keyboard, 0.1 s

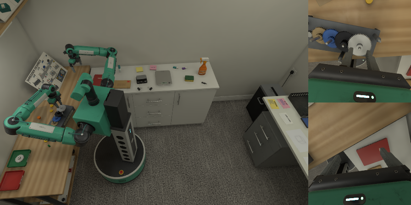R -750 1192 1362, -1 100 0, 28 0 96, 110. L -824 1254 950, -1 100 0, 19 0 98, 36. Base. Camera 1406, 0 79 61, 100 0 0

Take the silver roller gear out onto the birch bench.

L> f7
